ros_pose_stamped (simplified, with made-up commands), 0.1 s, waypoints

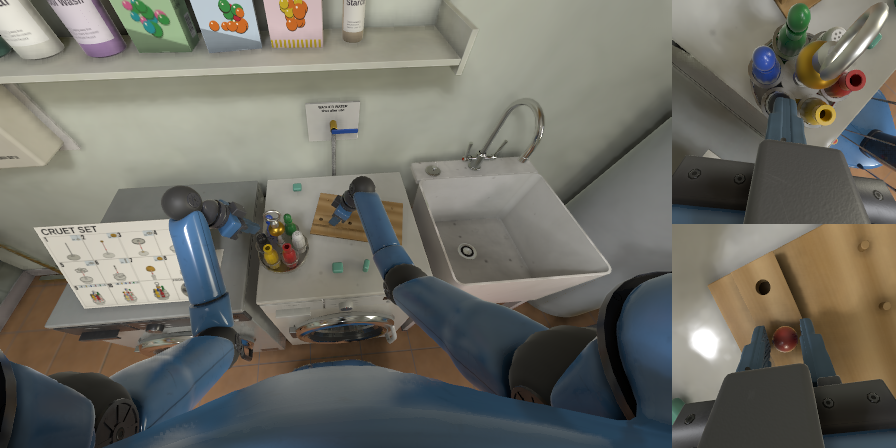R 651 -50 44, 20 35 -92, 87 -49 0, 33. L 524 199 198, 25 -42 -87, -86 -51 0, 0. Base. Camera 102 -6 813, 56 -5 -83, -8 -100 0
right_pose: {position: {x: 0.6510, y: -0.0500, z: 0.0439}, orientation: {x: -0.844, y: -0.496, z: -0.178, w: 0.103}}
right_gripper: {position: 0.0328}
left_pose: {position: {x: 0.5241, y: 0.1993, z: 0.1983}, orientation: {x: 0.841, y: -0.478, z: 0.220, w: 0.124}}
left_gripper: {position: 0.0000}
base: {forward: 0.0000, left: 0.0000, turn_left: 0.000}

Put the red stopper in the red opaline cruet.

right_pose: {position: {x: 0.6509, y: -0.0502, z: 0.0442}, orientation: {x: -0.843, y: -0.495, z: -0.182, w: 0.105}}
right_gripper: {position: 0.0000}
left_pose: {position: {x: 0.5243, y: 0.1989, z: 0.1977}, orientation: {x: 0.841, y: -0.474, z: 0.226, w: 0.127}}
base: {forward: 0.0001, left: 0.0000, turn_left: 0.000}
